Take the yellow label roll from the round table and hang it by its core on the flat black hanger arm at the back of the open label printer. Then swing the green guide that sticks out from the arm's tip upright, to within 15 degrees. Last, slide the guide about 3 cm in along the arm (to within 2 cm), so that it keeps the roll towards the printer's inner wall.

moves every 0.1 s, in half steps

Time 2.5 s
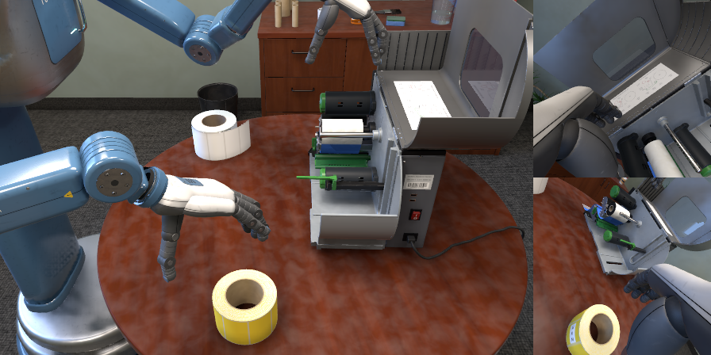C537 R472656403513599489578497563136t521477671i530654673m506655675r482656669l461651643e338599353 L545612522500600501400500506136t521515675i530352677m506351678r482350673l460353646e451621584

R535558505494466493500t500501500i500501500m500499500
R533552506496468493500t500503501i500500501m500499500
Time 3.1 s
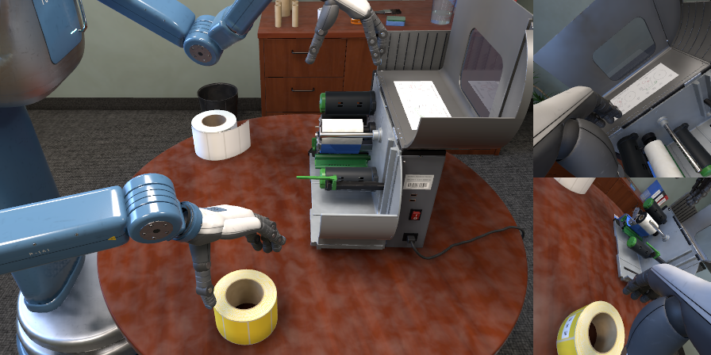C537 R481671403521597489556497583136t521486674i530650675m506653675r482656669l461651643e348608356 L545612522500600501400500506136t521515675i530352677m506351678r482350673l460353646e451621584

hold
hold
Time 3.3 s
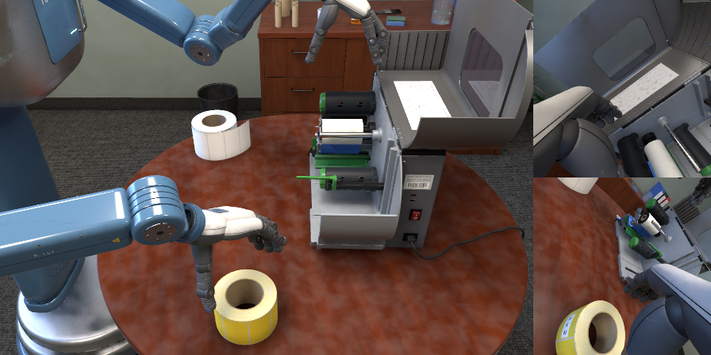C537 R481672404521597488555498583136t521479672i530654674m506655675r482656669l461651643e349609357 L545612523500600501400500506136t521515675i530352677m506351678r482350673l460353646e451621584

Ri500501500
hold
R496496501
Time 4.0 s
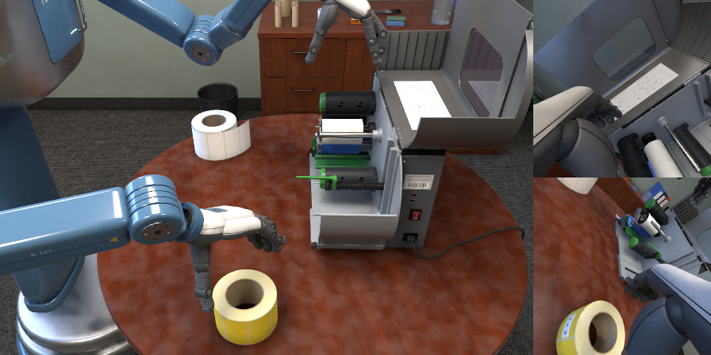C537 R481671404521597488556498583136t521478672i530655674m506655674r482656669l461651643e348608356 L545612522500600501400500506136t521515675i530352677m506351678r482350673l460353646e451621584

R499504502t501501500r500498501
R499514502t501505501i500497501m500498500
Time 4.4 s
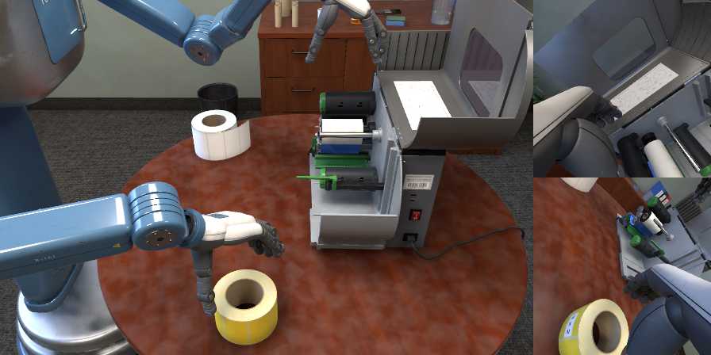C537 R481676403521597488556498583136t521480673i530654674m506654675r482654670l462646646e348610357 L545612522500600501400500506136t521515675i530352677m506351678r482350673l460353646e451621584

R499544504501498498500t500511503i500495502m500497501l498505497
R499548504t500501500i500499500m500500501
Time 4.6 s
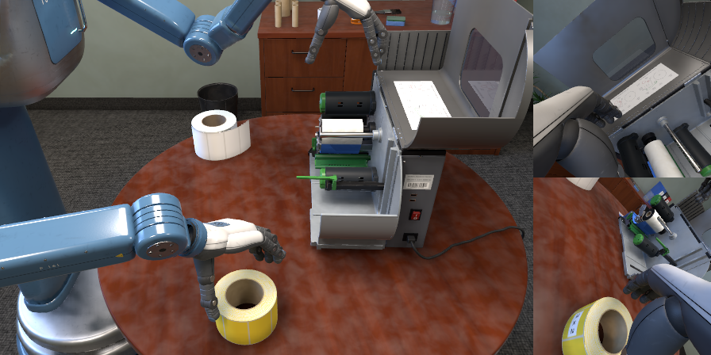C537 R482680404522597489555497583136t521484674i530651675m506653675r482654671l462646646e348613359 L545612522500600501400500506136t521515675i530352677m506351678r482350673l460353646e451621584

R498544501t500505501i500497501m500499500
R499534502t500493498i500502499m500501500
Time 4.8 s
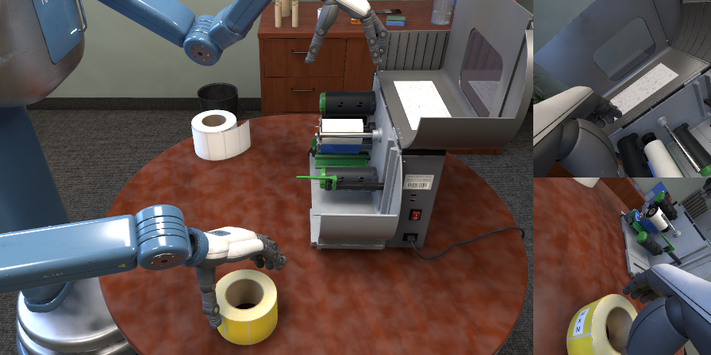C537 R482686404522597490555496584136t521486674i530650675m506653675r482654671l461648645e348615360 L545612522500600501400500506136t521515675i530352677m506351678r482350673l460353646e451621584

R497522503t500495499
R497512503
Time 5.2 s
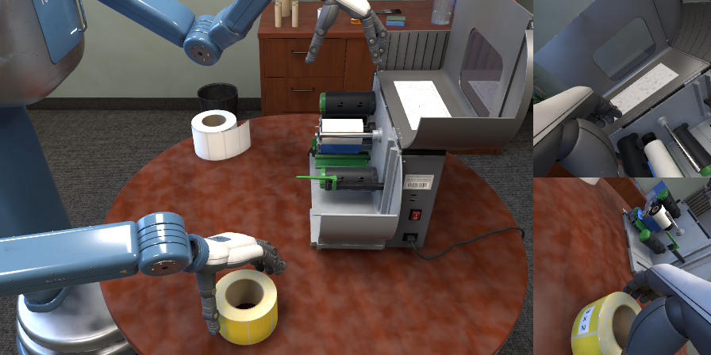C537 R482689404522597489555497584136t521480673i530653675m506654675r482654671l461648645e348617361 L545612522500600501400500506136t521515675i530352677m506351678r482350673l460353646e451621584

hold
Rt500504502i500498501m500497502r500496502l500496502
Rt500505503i500496503m500495503r500494502l500495503
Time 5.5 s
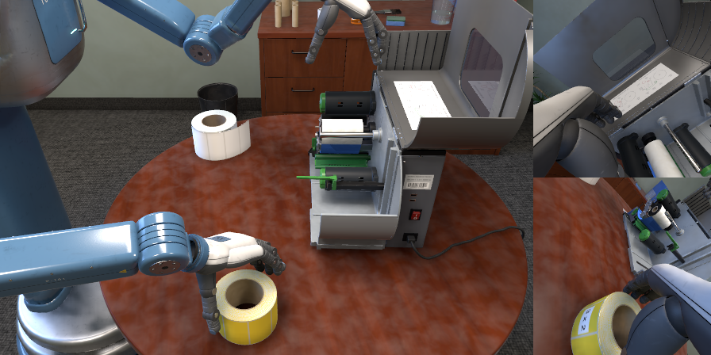C537 R482689404522597489555497584136t521482674i530652675m506652677r482652672l461643648e348617361 L545612522500600501400500506136t521515675i530352677m506351678r482350673l460353646e451621584

Rt500505502m500495502r500494502l500495503
Rt500505502i500496502m500494501r500495500l499497502
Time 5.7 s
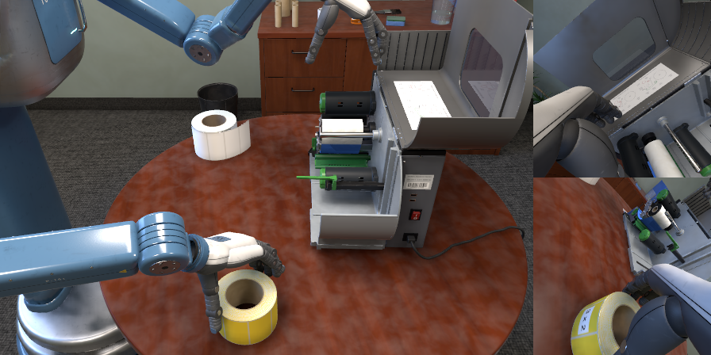C537 R482689404522597489555497584136t521485675i530649677m506649678r482648673l461642649e348617361 L545612522500600501400500506136t521515675i530352677m506351678r482350673l460353646e451621584

Rt500507502m500495500r500495500l500496502
Rt500507501i500497501m500495500r500495500l500496502
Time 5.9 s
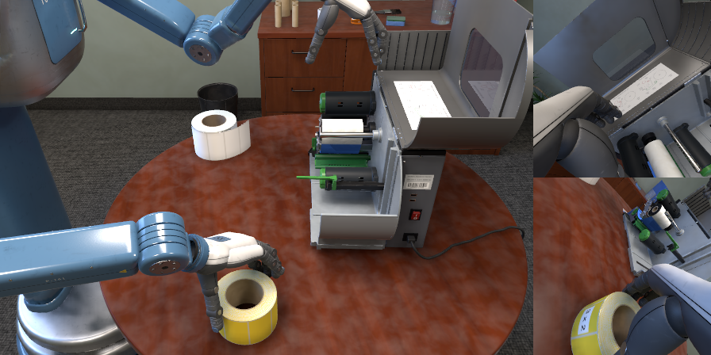C537 R482689404522597489555497584135t522489677i530647677m506645678r482645672l461638651e348617361 L545612522500600501400500506136t521515675i530352677m506351678r482350673l460353646e451621584

Rt500505500i500497501m500496500r500495500l500496502
Rt500499500i500495501m500495500r500495500l500496502
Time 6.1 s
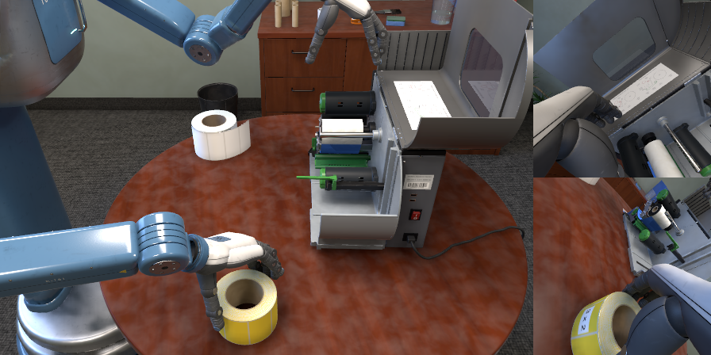C537 R482689404522597489555496584130t522492677i530646678m506642678r483641673l461635652e348617361 L545612522500600501400500506136t521515675i530352677m506351678r482350673l460353646e451621584

Ri500495500m500495500r500495500l500496502
Ri500501500m500495500r500495500l500496502
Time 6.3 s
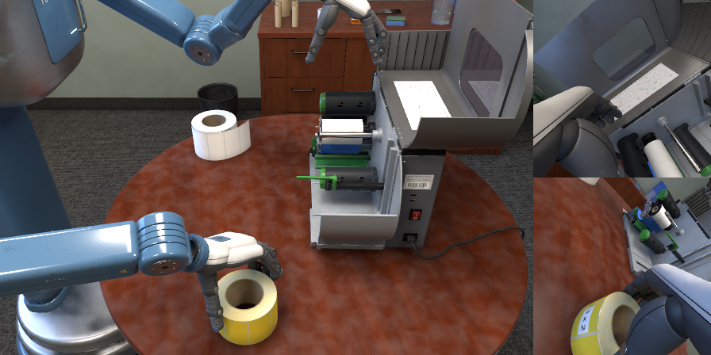C537 R482689404522597489555497584131t521489676i530641678m506640678r483638673l461633653e348617361 L545612522500600501400500506136t521515675i530352677m506351678r482350673l460353646e451621584

Rt500509502i500500501m500499500r500499500l500505498
Rt500526504i500489503m500495500
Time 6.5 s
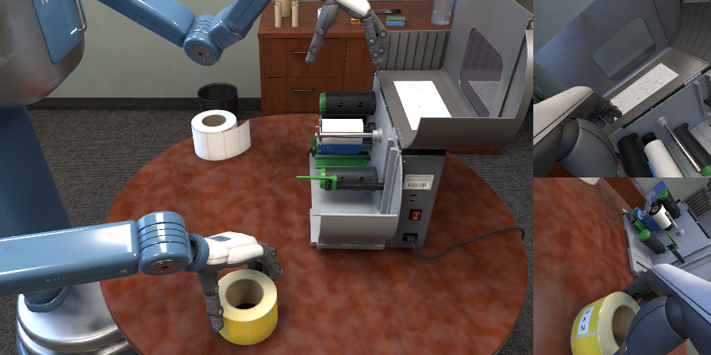C537 R482689404522597489555497584131t521490677i530645678m506640678r483637672l461632653e348617361 L545612522500600501400500506136t521515675i530352677m506351678r482350673l460353646e451621584

R498498501t501541503i499479504m500490500
Rt501543502i499477504m500487500
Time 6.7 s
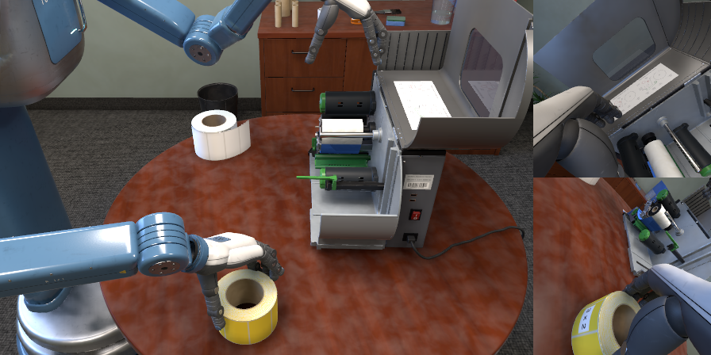C537 R482689404522597490555496584123t522497678i530642679m505641678r483638672l461638651e348617361 L545612522500600501400500506136t521515675i530352677m506351678r482350673l460353646e451621584

Rm500485500r500499500
Rt500538501i499477503r500493501
hold
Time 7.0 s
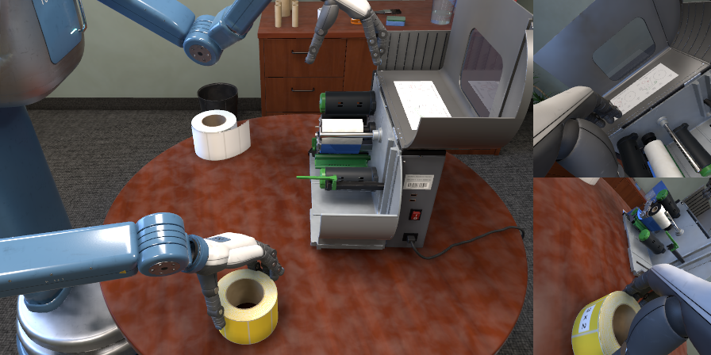C537 R482689404522597490555496584122t522497678i530641679m505641678r482637673l461638651e348617361 L545612522500600501400500506136t521515675i530352677m506351678r482350673l460353646e451621584

Rt499539501
hold
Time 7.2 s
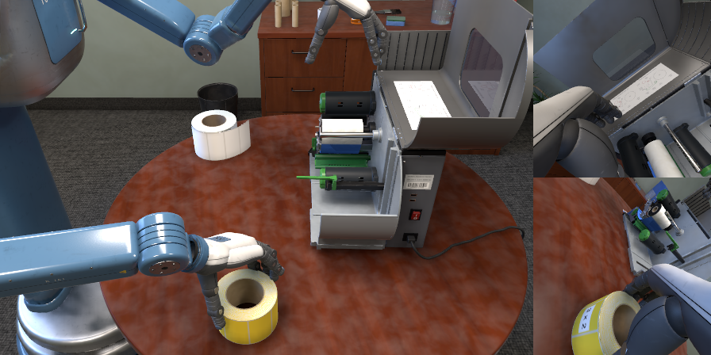C537 R482689404522597490555496584122t522497678i530640679m505640678r482636673l461638651e348617361 L545612522500600501400500506136t521515675i530352677m506351678r482350673l460353646e451621584

R499494502498498501500
R499490502497496503500
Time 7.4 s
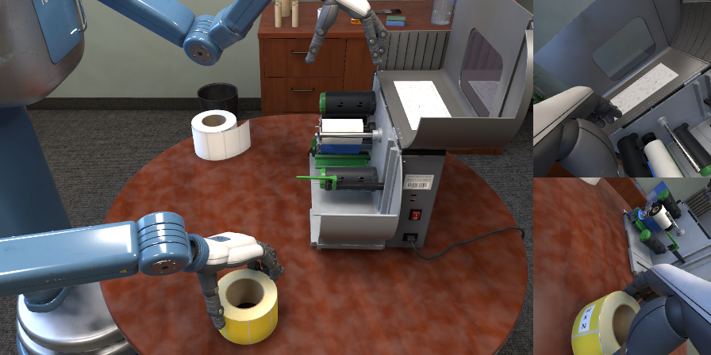C537 R482689404522597489554497584122t523497678i530640679m505640678r482636673l461638651e348617361 L545612522500600501400500506136t521515675i530352677m506351678r482350673l460353646e451621584

R499482504493490504500
R500470506487484506500
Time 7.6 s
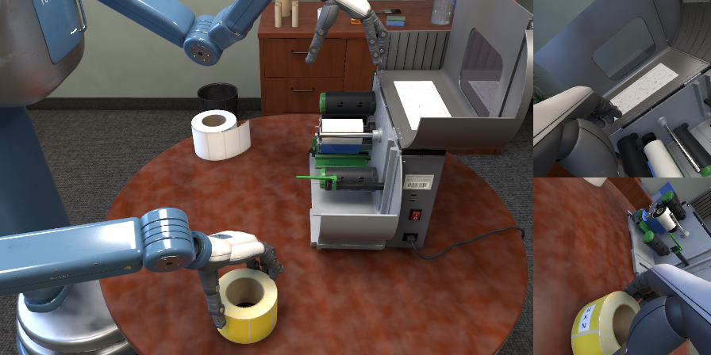C537 R482688404521597487550501586122t523497678i530640679m505640678r482636673l461638651e350616361 L545612522500600501400500506136t521515675i530352677m506351678r482350673l460353646e451621584

R502460514483478507500
R500456525481474507500t497539501i499480503m501485500r501496500
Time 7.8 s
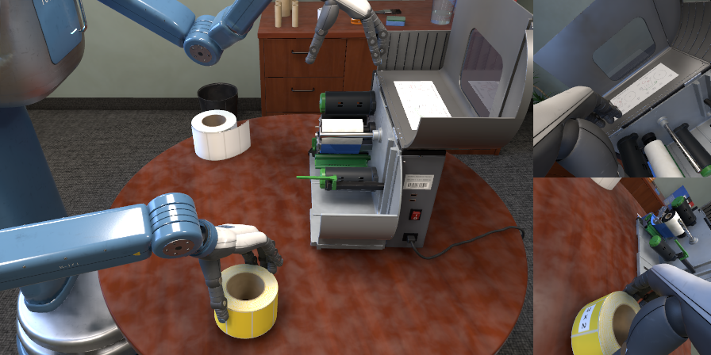C537 R482684405520596482542508590122t523497678i530640679m505640678r482636673l461638651e354615360 L545612522500600501400500506136t521515675i530352677m506351678r482350673l460353646e451621584

R498456540479472506500
R496462555478472502500
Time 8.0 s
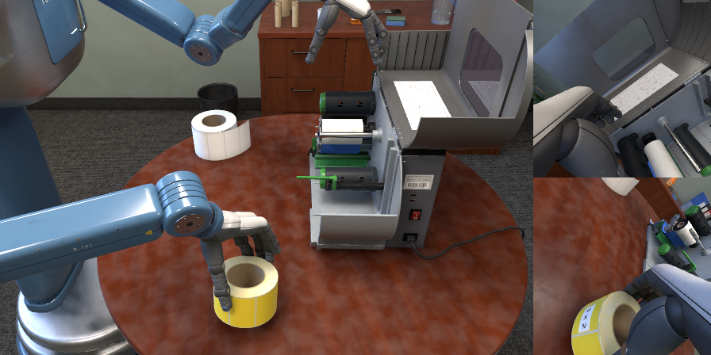C537 R482680409520595476532516593122t522497678i530641679m505641678r482637673l461638651e359614360 L545612522500600501400500506136t521515675i530352677m506351678r482350673l460353646e451621584

R496470569477470500500
R494478578477470500500
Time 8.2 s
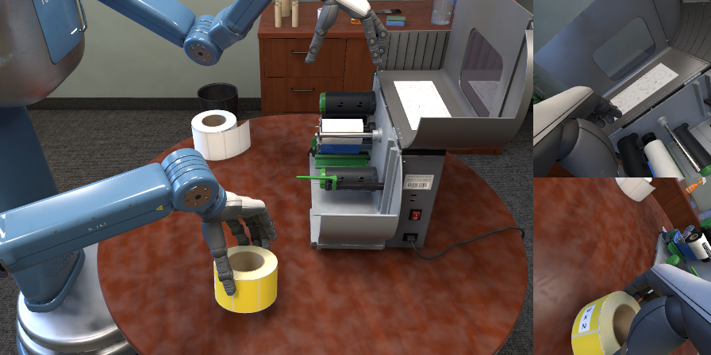C537 R482678416523593470522525594122t522497678i530641679m505641678r482637673l461638651e363615361 L545612522500600501400500506136t521515675i530352677m506351678r482350673l460353646e451621584

R495478582477472498500
R493480583477472498500
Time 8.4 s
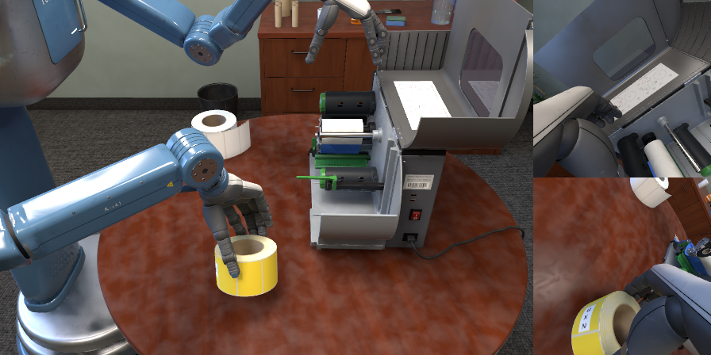C537 R481676425527589464512534593122t522497678i530641679m505641678r482637673l461638651e369617364 L545612522500600501400500506136t521515675i530352677m506351678r482350673l460353646e451621584

R493478584477472498500
R493480584479470497500
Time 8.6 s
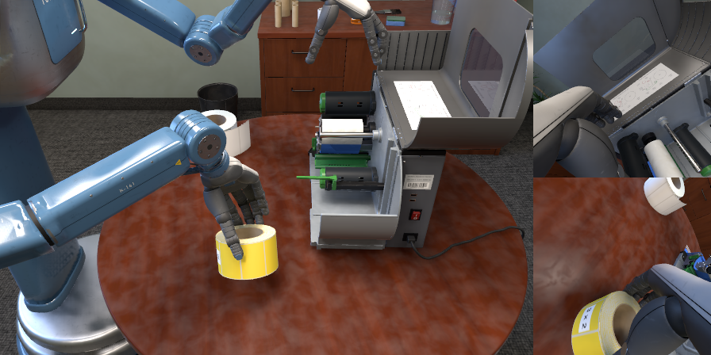C537 R481675433532586459502542591122t522497678i530641679m505641678r482637673l461638651e375620368 L545612522500600501400500506136t521515675i530352677m506351678r482350673l460353646e451621584

R493480583479470497500
R492480581477472498500t497538501
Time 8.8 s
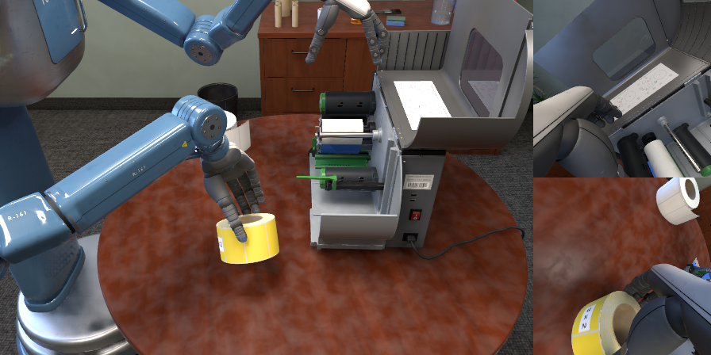C537 R481673441537582456493550586122t522498678i530641679m505641678r482637673l461638651e382622372 L545612522500600501400500506136t521515675i530352677m506351678r482350673l460353646e451621584

R492480581477472498500
R493482583477472500500
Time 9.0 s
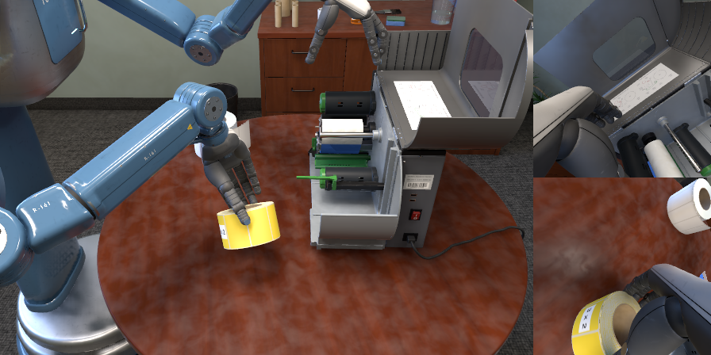C537 R481671449542577453484558580122t521498678i530641679m505641678r482637672l461638651e389625377 L545612522500600501400500506136t521515675i530352677m506351678r482350673l460353646e451621584

R491482577479472497500m502484501
R493482568478472495500
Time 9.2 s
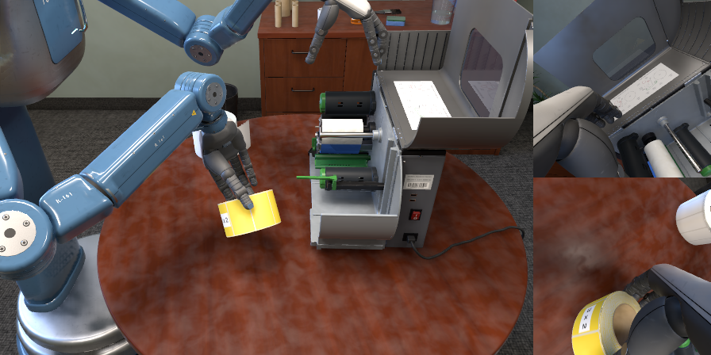C537 R481670457548573451477564573122t521498678i530641679m506641678r482637672l461638651e395627382 L545612523500600501400500506136t521515675i530352677m506351678r482350673l460353646e451621584

R491486554480472493500
R494488539482472488500
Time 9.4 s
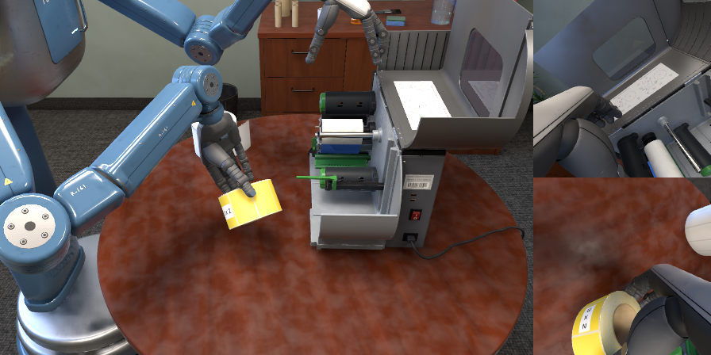C537 R481669462556567451471571565122t521498678i531641679m506641678r482638672l461638651e400627386 L545612523500600501400500506136t521515675i530352677m506351678r482350673l460353646e451621584

R494490524484470486500
R493490512483470484500t498537501m501483500r501494501
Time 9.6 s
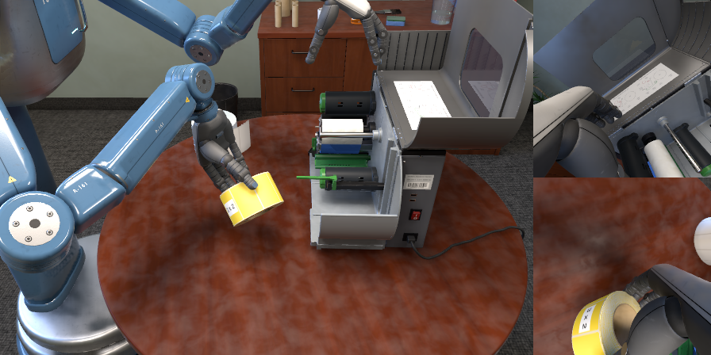C537 R481668464564561454468576557122t521498678i531641679m506642678r482638672l461638651e401627387 L545612522500600501400500506136t521515675i530352677m506351678r482350673l460353646e451621584

R494492508485472481500
R495492505485472481500
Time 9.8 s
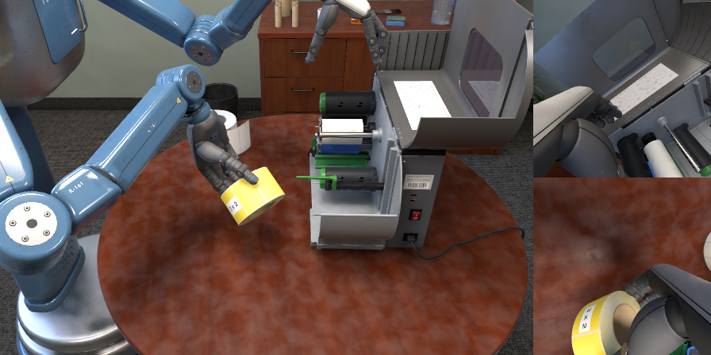C537 R481667465571555457468580551122t521498678i531641679m506641678r483638673l461638651e401626385 L545612522500600501400500506136t521515675i530352677m506351678r482350673l460353646e451621584

R495492505485470483500
R497492505485470483500
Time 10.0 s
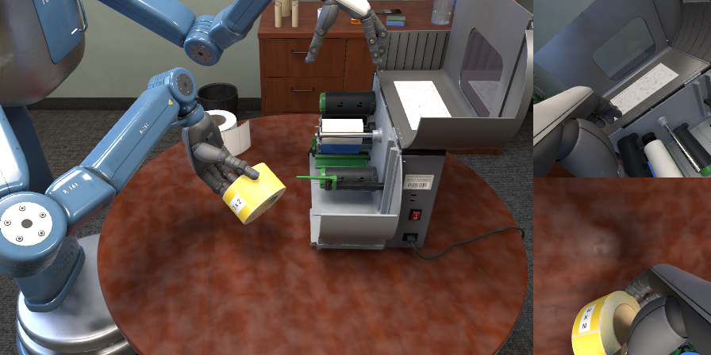C537 R482666466581547464468586540122t521498678i531641679m506642678r483638673l461638651e399625383 L545612522500600501400500506136t521515675i530352677m506351678r482350673l460353646e451621584

R497494503487472481500
R499494498490472478500
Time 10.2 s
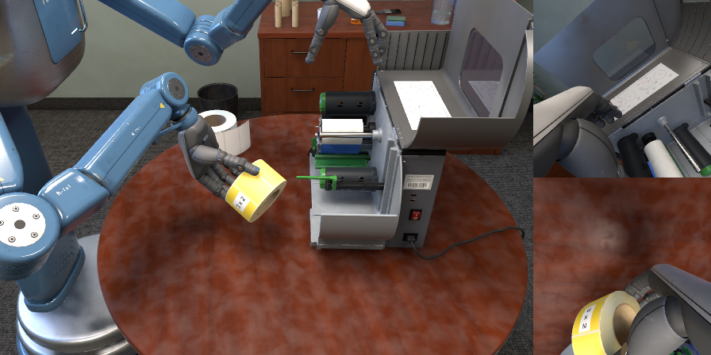C537 R482666466587539470471590533122t521498678i531641679m506642678r483638673l461638651e398623381 L545612522500600501400500506136t521515675i530352677m506351678r482350673l460353646e451621584

R501494496492470477500
R502494491494470477500t499536501i497478503r501493501
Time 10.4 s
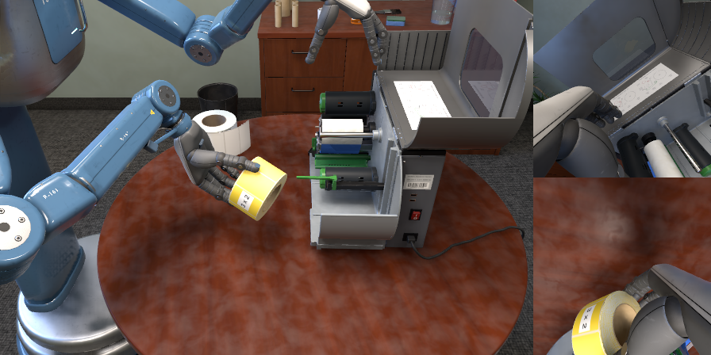C537 R483665466592533477474592529122t521498678i531641679m506642678r483638673l461638651e394621376 L545612522500600501400500506136t521515675i530352677m506351678r482350673l460353646e451621584

R503494489496470476500
R505494486498470476500
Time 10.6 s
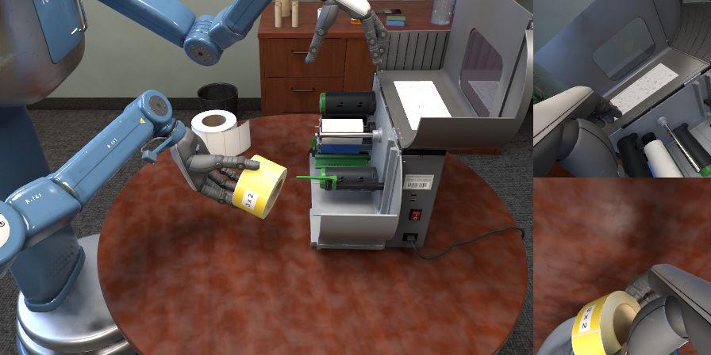C537 R484665465597522489481595524122t521498678i530641678m506642678r482638673l461638651e389618372 L545612522500600501400500506136t521515675i530352677m506351678r482350673l460353646e451621584

R507496486498470476500
R507494486498470476500
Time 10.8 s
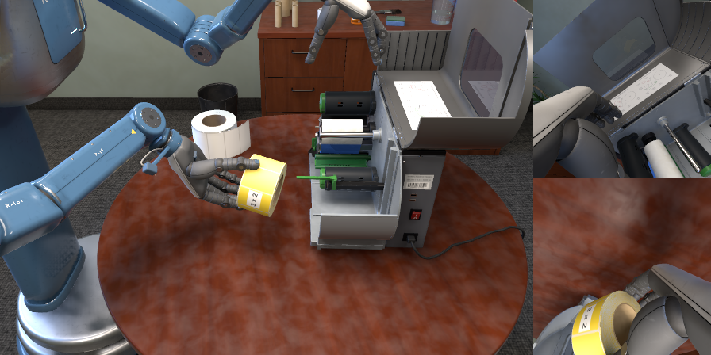C537 R486664464599513499487597521122t521498678i530641678m506642678r482638673l461638651e384614367 L545612522500600501400500506136t521515675i530352677m506351678r482350673l460353646e451621584

R507496488496470478500
R507496488497474480500
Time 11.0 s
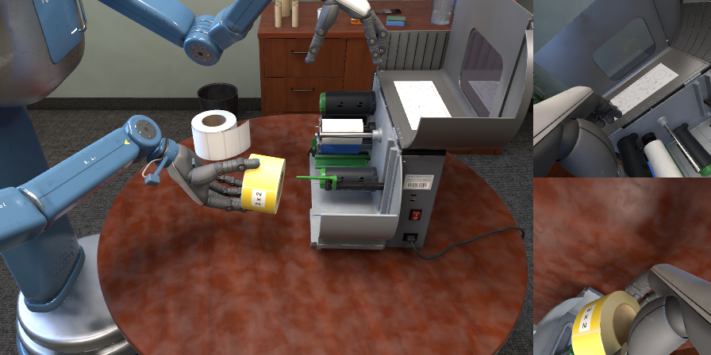C537 R487664463599506509492598519122t521498678i530641678m506642678r482638673l461638651e379610363 L545612522500600501400500506136t521515675i530352677m506351678r482350673l460353646e451621584

R506494490498480484500
R501494496499486488500
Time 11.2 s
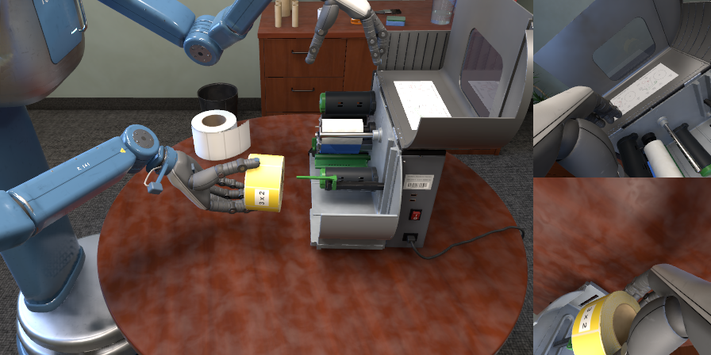C537 R487663462599501516496598518122t521498678i530641678m506642678r482638673l461638651e376608360 L545612522500600501400500506136t521515675i530352677m506351678r482350673l460353646e451621584

R499496498498492494500
R500496500499496498500
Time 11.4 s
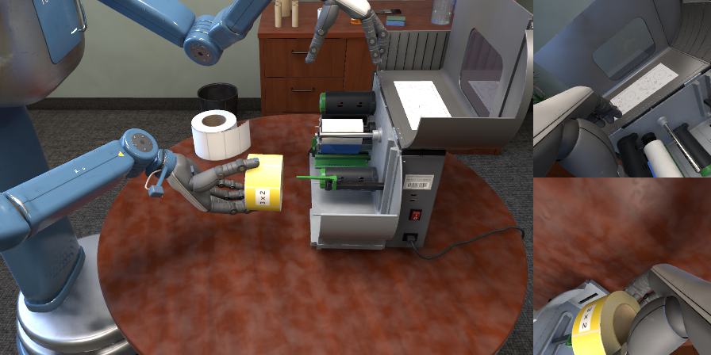C537 R487663462598500518497598517122t521498678i530641678m506642678r482638673l461638651e374607360 L545612522500600501400500506136t521515675i530352677m506351678r482350673l460353646e451621584

hold
R499494502499500498500
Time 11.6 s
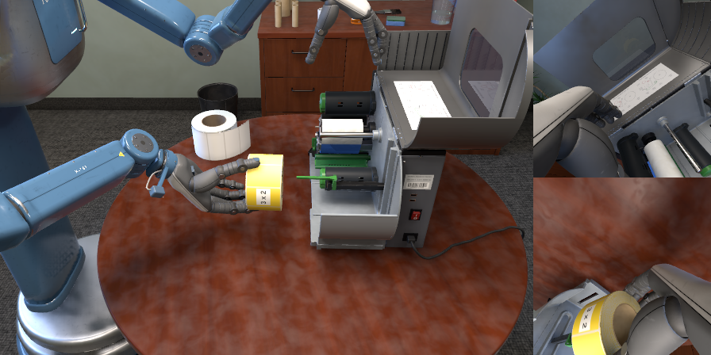C537 R488663462598500519497598517122t521498678i530641678m506642678r482638673l461638651e374606359 L545612522500600501400500506136t521515675i530352677m506351678r482350673l460353646e451621584

hold
hold
hold
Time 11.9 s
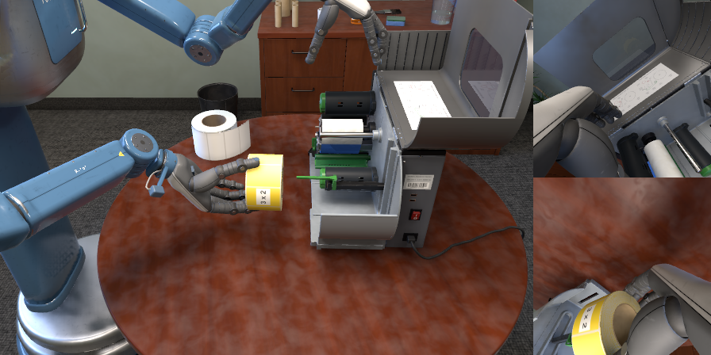C537 R488663462598499518497599517122t521498678i530641678m506642678r482638673l461638651e374606359 L545612522500600501400500506136t521515675i530352677m506351678r482350673l460353646e451621584

R499496502501500498500
R499496504
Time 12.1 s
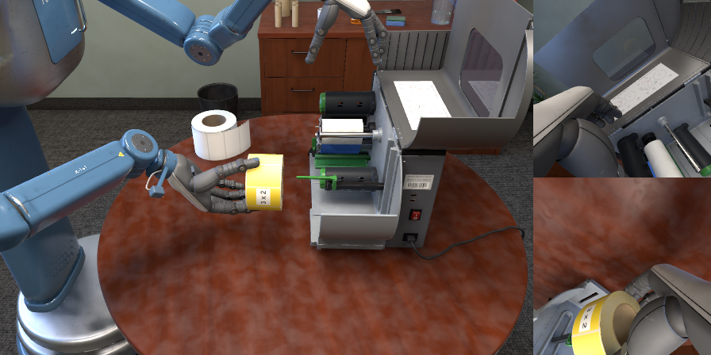C537 R488663462598499518498598517122t521498678i530641678m506642678r482638673l461638651e374606359 L545612522500600501400500506136t521515675i530352677m506351678r482350673l460353646e451621584

hold
hold
hold
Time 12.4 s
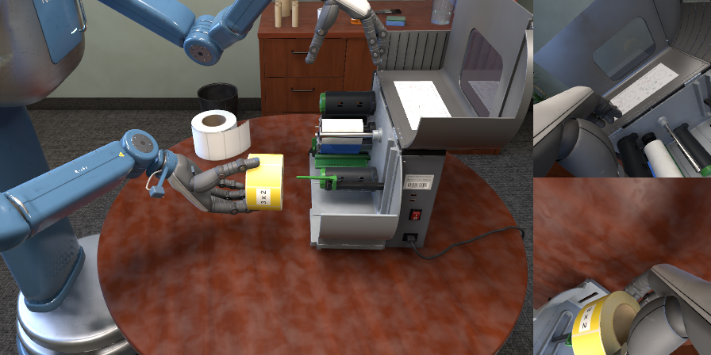C537 R488663462598499518498598517122t521498678i530641678m506642678r482638673l461638651e374607360 L545612522500600501400500506136t521515675i530352677m506351678r482350673l460353646e451621584

R506494500
R518494499
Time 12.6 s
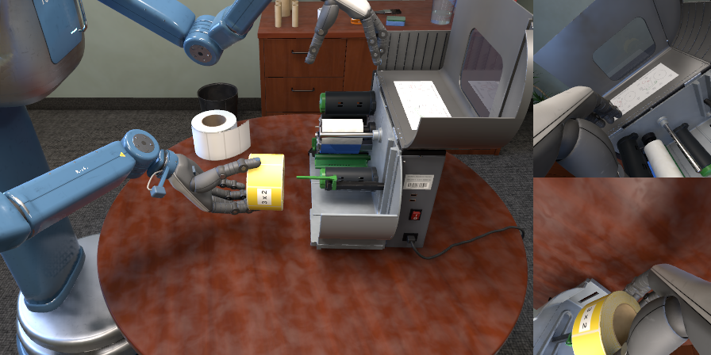C537 R489663462598499518498598517122t521498678i530641678m506642678r482638673l461638651e375607360 L545612522500600501400500506136t521515675i530352677m506351678r482350673l460353646e451621584

R534492497
R547494496
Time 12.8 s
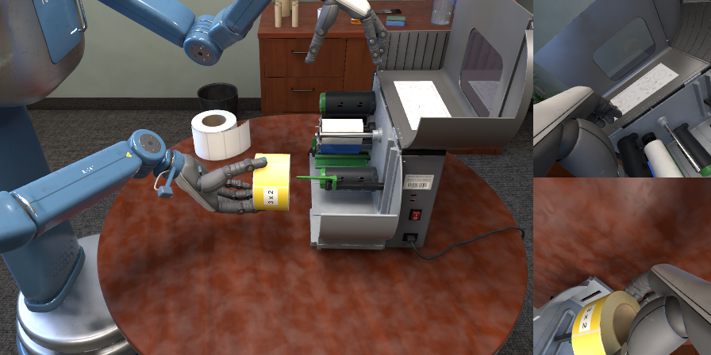C537 R493663462598499518498598517122t521498678i530641678m506642678r482638673l461638651e376607360 L545612522500600501400500506136t521515675i530352677m506351678r482350673l460353646e451621584

R559494495
R565494495
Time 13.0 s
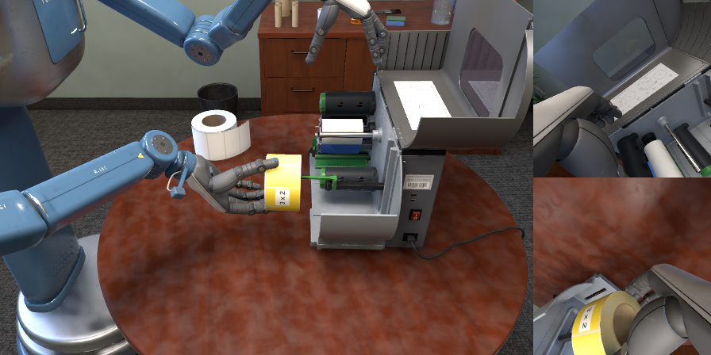C537 R498663461598499518498598517122t521498678i530641678m506642678r482638673l461638651e380607361 L545612522500600501400500506136t521515675i530352677m506351678r482350673l460353646e451621584

R567494495t499535502i497478504m501482501
R565494495
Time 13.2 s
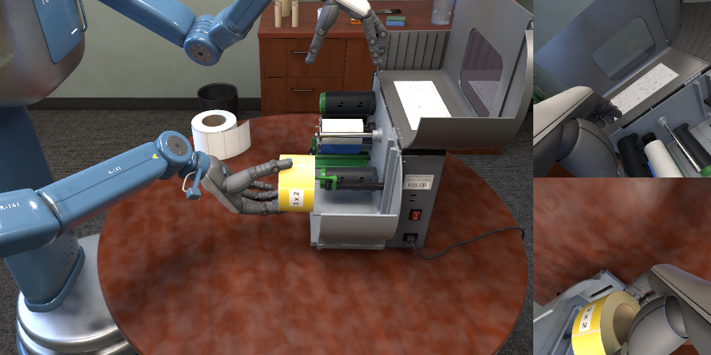C537 R506663460598499518498598517122t521498678i530642678m506642678r482638673l461638651e383607363 L545612522500600501400500506136t521515675i530352677m506351678r482350673l460353646e451621584

R565494497
R565494497
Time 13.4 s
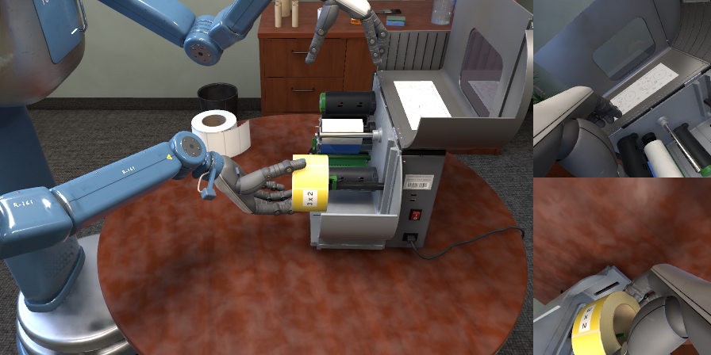C537 R515663459598499518498598518122t521498678i530642679m506641678r482637673l461638651e387607365 L545612522500600501400500506136t521515675i530352677m506351678r482350673l460353646e451621584

R564496498499502498500
R564496498
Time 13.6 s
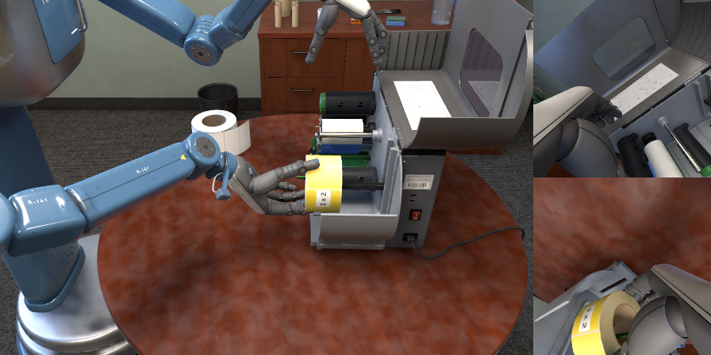C537 R523663459598498518499598517123t522498678i530642679m506641678r482637673l461638651e392608367 L545612522500600501400500506136t521515675i530352677m506351678r482350673l460353646e451621584

R562496498
R557494495
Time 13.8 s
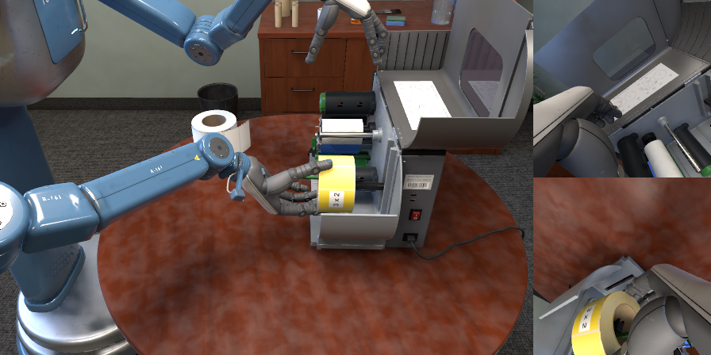C537 R530663458598498517499598517122t522498678i530642679m506641678r482637673l461638651e396608369 L545612522500600501400500506136t521515675i530352677m506351678r482350673l460353646e451621584

R549496497
R543496499
